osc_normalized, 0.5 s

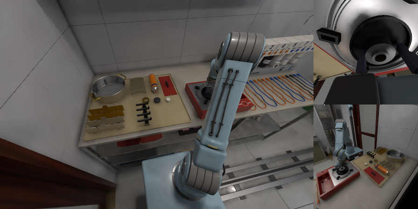R 506 -290 93, 0 0 -100, -26 -97 0, 65. Base. Head -12 51. Camera 15 169 647, 62 -13 -77, -21 -98 0

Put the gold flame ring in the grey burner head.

[0.006, 0.029, 0.104, 0.000, 0.000, 0.000, -0.82, 0.000, 0.000, 0.000, 0.000, 0.000]
